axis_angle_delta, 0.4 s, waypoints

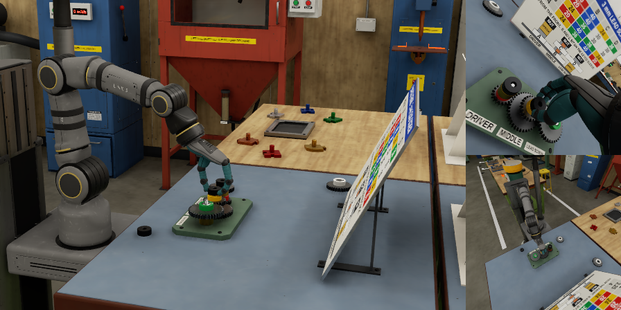R 423 -78 72, -2 1 -100, 99 -12 -2, 22, tips 12 23 104, 21 57 105, 5 57 105. Base. Camera 818 -1370 558, -25 92 -29, 96 27 1

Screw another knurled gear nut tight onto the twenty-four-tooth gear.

position: 0.1 0.0 0.0; rotation: -0.02 -0.01 -1.00 61.8; gripper: 0.8; thumb: 0.2 0.7 -0.1; index: -0.1 -0.7 -0.1; middle: 0.0 -0.6 -0.2
base: 0.0 0.0 0.0
